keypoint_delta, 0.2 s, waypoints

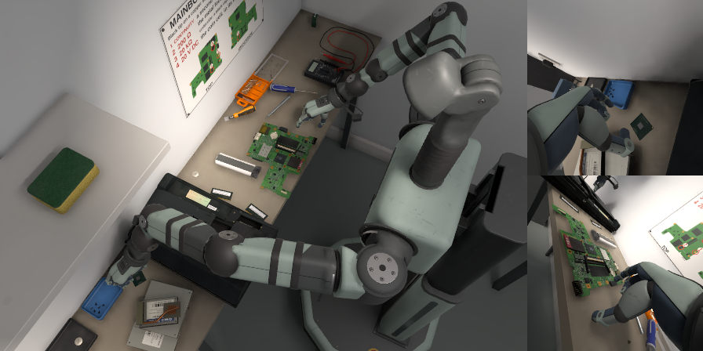R 106 1179 838, -26 96 -6, -95 -26 -18, 43, tips 13 1 104, 13 77 105, 5 37 62, -9 33 56. L -403 1169 346, 1 100 -1, 84 0 54, 29, tips 13 -10 91, 13 -68 91, 5 -37 63, -8 -34 56. Base. Camera 1971, -3 87 49, 100 4 0

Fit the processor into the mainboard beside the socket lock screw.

R500500500496499499504501501t500500500i500500500m500500500r500500500 L501505501503500503496500498t500501499i500500500m500499500r500500500 B500500500
